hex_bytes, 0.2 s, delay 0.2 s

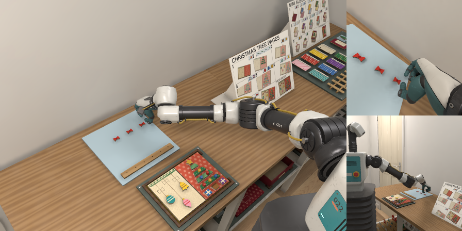R -34 974 936, 1 100 0, -67 1 74, 9, tips 17 30 106, 18 64 108, 6 44 75, -10 40 66, -21 39 59. Base. Camera 1008, 6 71 70, 100 -9 0

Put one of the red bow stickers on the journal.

83A7FA84E800800800E86800800800800800800800800800800800800800800800800800800
